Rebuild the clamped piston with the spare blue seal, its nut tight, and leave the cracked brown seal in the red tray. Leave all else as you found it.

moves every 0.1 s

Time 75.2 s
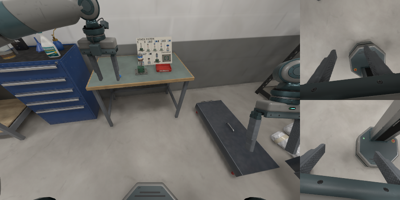C545 R606599285497584445400500506128e665545259 L453575359500600500600500500072e380521317 E500545

B439500500
B445500500
B450500500
B456500500
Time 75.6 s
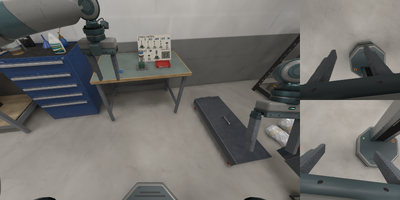C545 R606599285497584445400500506128e665545259 L453575359500600500600500500072e380521317 E500545

B461500500
B468500500
B475500500
B482500500
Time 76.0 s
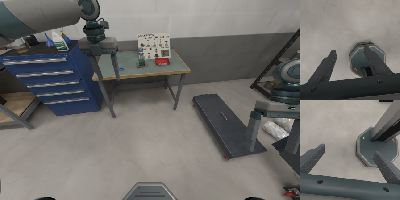C545 R606599285497584445400500506128e665545259 L453575359500600500600500500072e380521317 E500545

B489500500
hold
hold
hold
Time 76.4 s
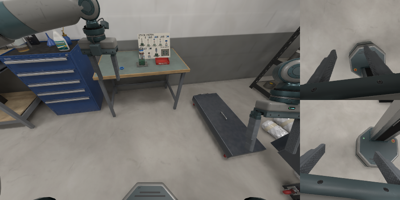C545 R606599285497584445400500506128e665545259 L453575359500600500600500500072e380521317 E500545

hold
hold
hold
hold
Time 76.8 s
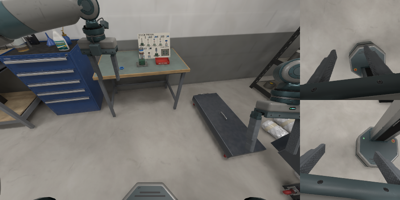C545 R606599284497584445400500506128e665545258 L453575358500600500600500500072e380521316 E500545

hold
hold
E491499
E470497
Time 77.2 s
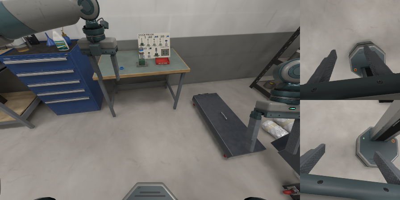C545 R606599285497584445400500505128e665545259 L452575358500600500600500501072e379521316 E500545

E440494
E407491
E377488
E354486
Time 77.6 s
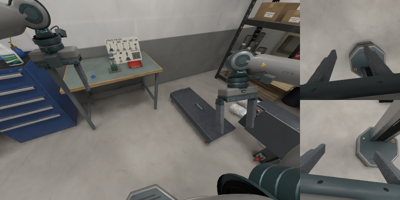C544 R584599314514584447403500474128e648546308 L415575336500600500595500532072e359521273 E482544

E340484
E336484
L500499498 E342484
E357486
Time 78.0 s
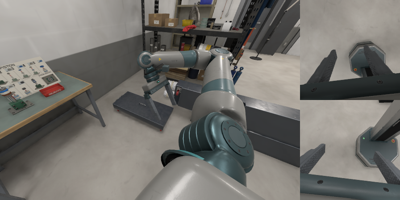C540 R514601347544584467440500420128e568547382 L368577259500600500555500584072e363523175 E443540

E381489
E412492
E447495
hold
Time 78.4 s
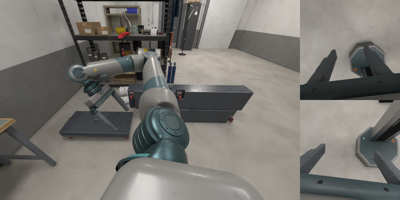C537 R464601341554584489479500402128e499548395 L368578200500600500515500599072e398524122 E419537

hold
hold
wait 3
E501500
E510500
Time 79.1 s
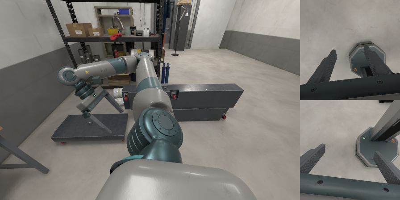C537 R460602340554584490482500402128e493548395 L369578196500600500512500599072e402524119 E417537

E526500
E548500
E572500
E595500
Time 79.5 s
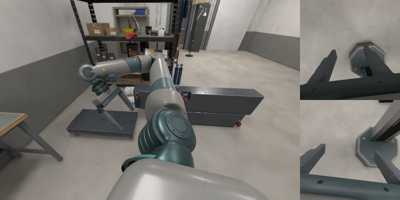C537 R478602345552584482467500406128e519548394 L365578217500600500527500596072e386524135 E426537

E618500
E638500
E656500
E670500
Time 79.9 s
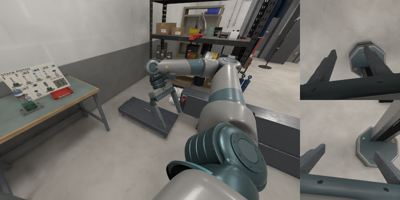C537 R540602340536584458424500435128e600548363 L378578288500600500572500569072e354524207 E456537

E681500
E688500
E692500
E692500
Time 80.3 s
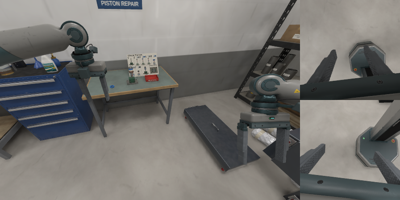C537 R606602282497584445400500506128e665548256 L453578357500600500600500500072e380524315 E500537

E688500
E680500
E668500
E654500
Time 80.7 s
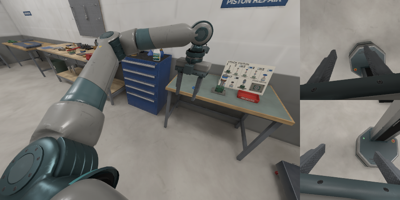C537 R614602195460584463432500574128e638548135 L556578355500600500572500430072e474524375 E544537

E636500
E616500
E593500
E569500
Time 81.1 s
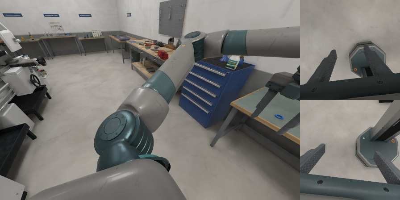C537 R581602143446584488479500598128e572548079 L611578310500600500527500404072e551524369 E574537

E543500
hold
hold
hold
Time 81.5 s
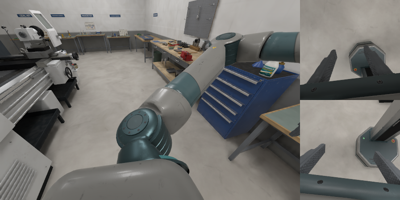C537 R568602132445584496493500600128e549548070 L622578293500600500513500401072e571524360 E583537

hold
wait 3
E492500
E473502
E445503
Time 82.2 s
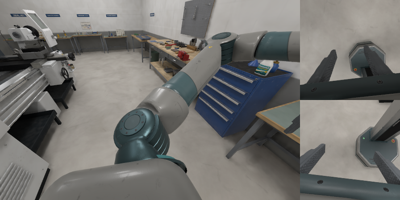C537 R573602135445584493488500599128e557548073 L619578299500600500518500402072e565524364 E580537

E414505
E385507
E361508
E342509
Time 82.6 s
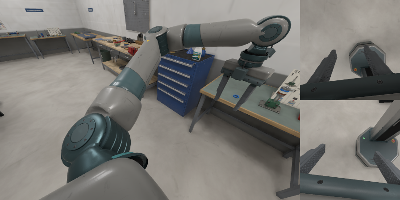C539 R607601178454584469445500583128e622547115 L574577345500600500560500420072e497523378 E553539

E331510
E327510
E332510
E344509
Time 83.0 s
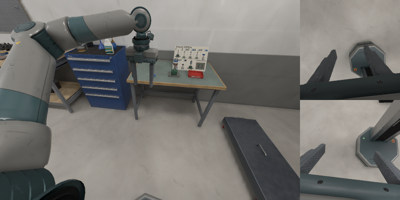C541 R615600260485584447404500527128e667546222 L481576365500600500598500479072e401522339 E512541

E363508
E388506
E418505
E451503
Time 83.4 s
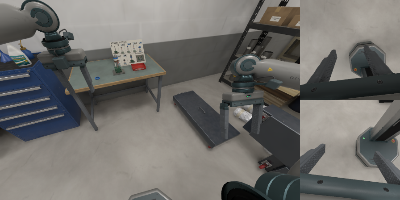C543 R590599308511584446402500481128e653546297 L423576342500600500597500525072e362522283 E486543

hold
hold
hold
hold
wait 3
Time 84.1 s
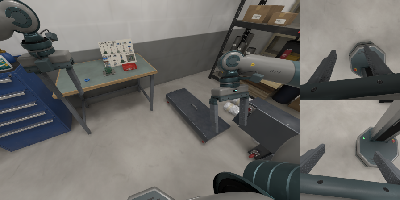C543 R585599313513584447403500476128e650546305 L417576338500600500595500530072e360521276 E483543

B503500500
B508500500
B514500500
B520500500
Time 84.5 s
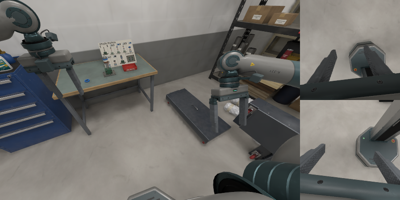C543 R585599313513584447403500476128e650546305 L417575338500600500595500530072e360522276 E483543

B527500500
B532500500
B537500500
B542500500
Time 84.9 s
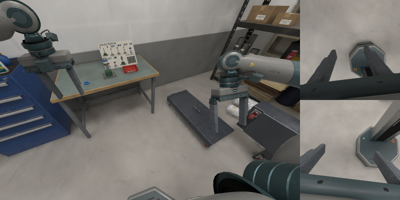C543 R585599313513584447403500476128e650546304 L417576338500600500595500530072e360522274 E483543

B547500499
B551500499
B555500500
B558500500
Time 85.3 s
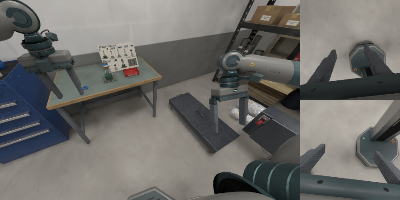C543 R585599313513584447403500476128e650546303 L417576338500600500595500530072e361522273 E483543

B560500500
B562500500
B564500500
B565500499
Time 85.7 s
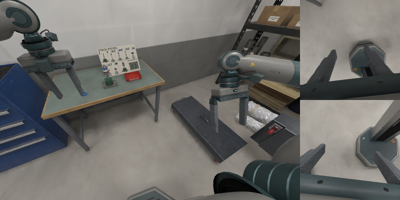C543 R585599313513584447403500476128e650546302 L417576338500600500595500530072e361522273 E483543

B565500499
B565500500
B565500500
B563500500
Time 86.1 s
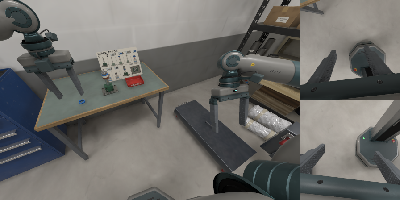C543 R585599312513584447403500476128e651546302 L417576338500600500595500530072e361521273 E483543

B561500500
B558500500
B555500499
B552500499
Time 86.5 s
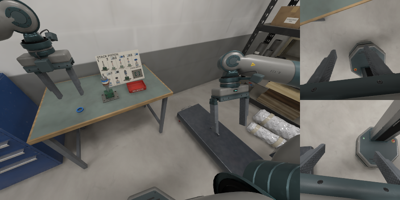C543 R586599312513583447403500476128e651546302 L417576337500600500595500530072e361521273 E483543

B548500500
B543500500
B538500500
B533500500
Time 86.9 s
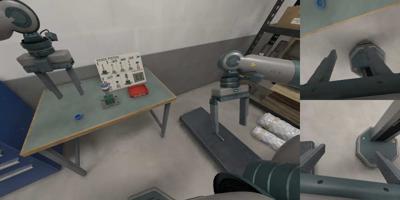C543 R586599312513583447403500476128e650546303 L417576337500600500595500530072e360521274 E483543

B528500500
B522500500
B516500500
B510500500
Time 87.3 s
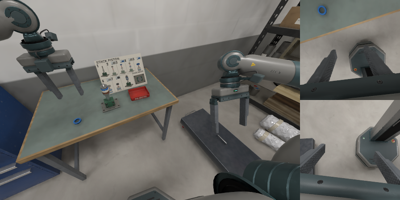C543 R586599312513583447403500476128e650546304 L417576337500600500595500530072e360521274 E483543

hold
B500500497
B499500493
B500500489
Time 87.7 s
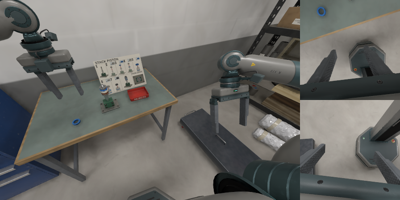C543 R586599312513584447403500476128e649546306 L417575338500600500595500530072e360521275 E483543

B500500484
B500500479
B500500475
B500500471
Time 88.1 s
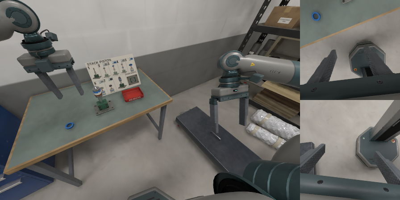C543 R585599312513583447403500476128e649546307 L417576338500600500595500530072e359522274 E483543

B500500466
B500500461
B500500457
B500500453
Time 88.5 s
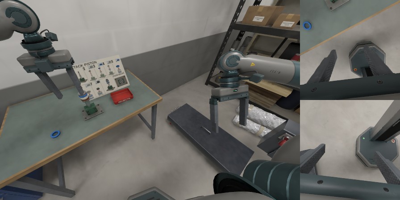C543 R585599312513584447403500476128e648546308 L417576338500600500595500530072e359521273 E483543

B500500449
B500500445
B500500441
B500500438
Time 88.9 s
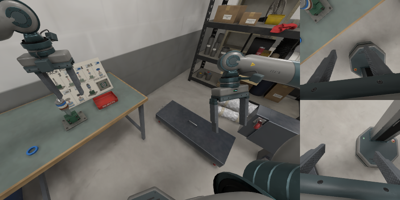C543 R585599312513584447403500476128e648546308 L417576338500600500595500530072e359521273 E483543

B500500434
B500500431
B500500428
B500500425
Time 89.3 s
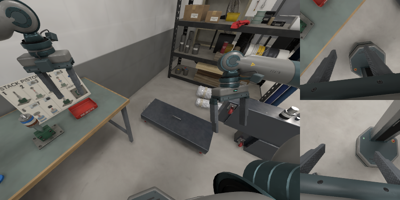C543 R585599312513584447403500476128e647546309 L417576338500600500595500530072e358521272 E483543

B500500422
B500500420
B500500418
B500500416
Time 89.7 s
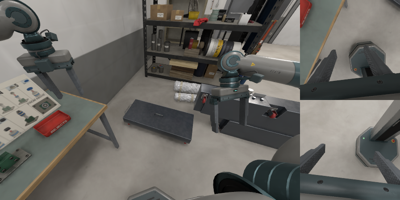C543 R585599312513584447403500476128e647546309 L417576338500600500595500530072e358521271 E483543

B500500414
B500500412
B500500410
B500500409
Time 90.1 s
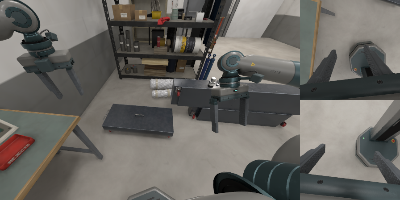C543 R585599312513584447403500476128e647546310 L417576338500600500595500530072e358521271 E483543

B500500409
B500500408
B500500408
B500500407
